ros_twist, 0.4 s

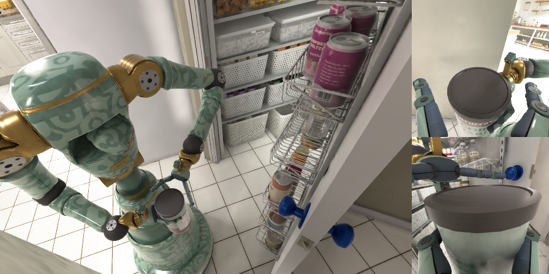R 239 49 178, 41 91 1, 91 -41 0, 66, tips 0 -36 95, 0 41 97. L 235 46 224, 39 -90 -20, -92 -40 1, 83, tips 0 61 89, 0 -67 86. Camera 541 -22 736, -56 41 -72, 68 72 -11

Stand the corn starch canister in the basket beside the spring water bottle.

right_twist: {linear: {x: 0.000, y: 0.000, z: 0.000}, angular: {x: 0.00, y: 0.00, z: 0.00}}
right_gripper: {position: 0.051}
right_thumb: {thumb_x: 0.000, thumb_y: 0.000, thumb_z: 0.000}
right_index: {index_x: 0.000, index_y: 0.000, index_z: 0.000}
left_twist: {linear: {x: 0.003, y: -0.005, z: -0.019}, angular: {x: -0.26, y: -0.12, z: 0.01}}
left_gripper: {position: 0.083}
left_thumb: {thumb_x: 0.000, thumb_y: -0.009, thumb_z: 0.007}
left_index: {index_x: 0.000, index_y: 0.020, index_z: 0.016}
